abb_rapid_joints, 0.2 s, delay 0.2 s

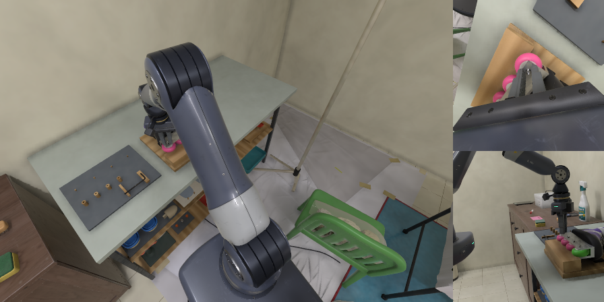R joints -1 49 72 1 59 -154, 582 30 101, 0 0 -100, 43 90 0, 15. Torso joints 511. Base. Camera -5 143 720, 52 -36 -78, -55 -83 1
MoveAbsJ [-0.8,49.0,72.1,1.1,59.1,-154.2], vmax, fine, tool0;
g_MoveTo 14.6;
Set_torso [511.5];
Set_base [0.0,0.0,0.0];

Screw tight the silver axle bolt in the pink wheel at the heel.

MoveAbsJ [-0.8,49.0,72.1,1.1,59.0,-154.3], vmax, fine, tool0;
g_MoveTo 0.0;
